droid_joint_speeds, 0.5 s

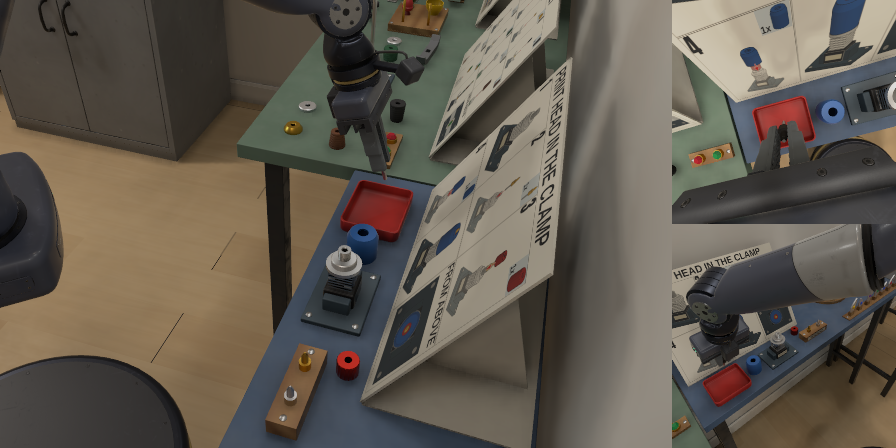R joints 15 43 70 -11 51 34, 619 -179 114, 23 -22 -95, -67 -74 1, 13. Torso joints 499. Camera 232 -827 638, 34 68 -65, 91 -42 3

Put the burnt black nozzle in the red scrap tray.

[-0.03, 0.02, 0.01, -0.03, -0.06, 0.06, 1.00, 0.000]
